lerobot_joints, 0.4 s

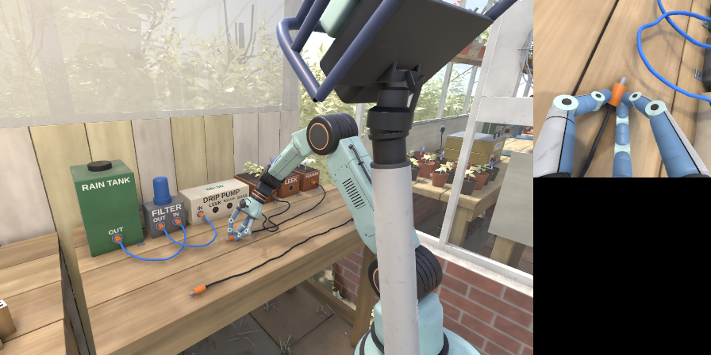R joints 16 22 98 52 59 -31, 518 15 14, 20 60 -78, 96 -29 2, 7, tips 0 -24 145, 7 2 147, -2 2 145. Torso joints 134. Base. Camera -129 603 527, 61 -72 -32, -76 -65 1
{"j1.pos": 15.8, "j2.pos": 22.5, "j3.pos": 98.0, "j4.pos": 51.7, "j5.pos": 59.0, "j6.pos": -31.4, "grip.pos": 5, "thumb_x.pos": 0.0, "thumb_y.pos": -24.4, "thumb_z.pos": 144.9, "index_x.pos": 7.1, "index_y.pos": 1.6, "index_z.pos": 147.2, "middle_x.pos": -1.7, "middle_y.pos": 1.5, "middle_z.pos": 144.7, "t1.pos": 134.3, "forward.pos": 0.0, "left.pos": 0.0, "turn_left.pos": 0.0}

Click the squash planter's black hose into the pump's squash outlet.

{"j1.pos": 15.9, "j2.pos": 20.3, "j3.pos": 97.8, "j4.pos": 50.6, "j5.pos": 59.6, "j6.pos": -28.6, "grip.pos": 31, "thumb_x.pos": 0.0, "thumb_y.pos": 10.1, "thumb_z.pos": 123.5, "index_x.pos": -35.3, "index_y.pos": -20.4, "index_z.pos": 98.0, "middle_x.pos": 34.8, "middle_y.pos": -19.8, "middle_z.pos": 100.9, "t1.pos": 134.3, "forward.pos": -0.1, "left.pos": 0.0, "turn_left.pos": 0.0}
